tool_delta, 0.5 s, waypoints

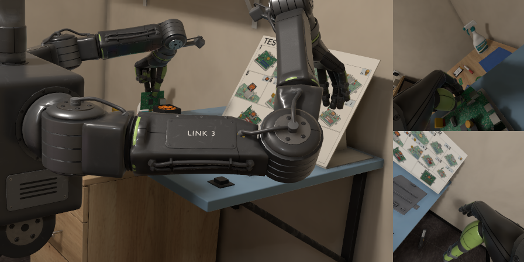R 244 260 1117, 0 100 0, 79 0 61, 96, tips 15 -12 123, 21 106 124, 4 106 125, -13 107 122, -28 104 102. L -99 385 1657, -4 100 6, 55 7 -83, 0, tips 16 -42 124, 24 -54 125, 8 -52 125, -10 -43 56, -22 -42 51. Base. Camera 1253, 2 28 96, 100 -7 0

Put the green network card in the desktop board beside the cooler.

R500500500 L501500510499500501500t502481492i498508497m498511495r500500500l501500500 B500500500
